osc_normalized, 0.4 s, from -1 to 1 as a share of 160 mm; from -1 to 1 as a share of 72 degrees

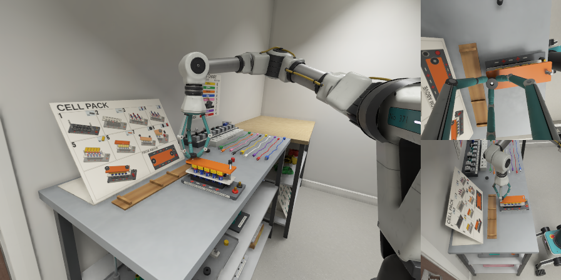R 559 -170 97, 0 0 -100, -69 72 0, 24, tips 0 -15 199, 16 10 199, -17 11 199. Base. Camera 278 393 325, 35 -90 -27, -93 -37 5

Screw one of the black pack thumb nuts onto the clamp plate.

[-0.015, -0.001, -0.006, -0.005, -0.005, -0.643, 0.91, 0.000, 0.000, 0.000, 0.000, 0.000, 0.000, 0.000, 0.000, 0.000, 0.000, 0.000, 0.000]
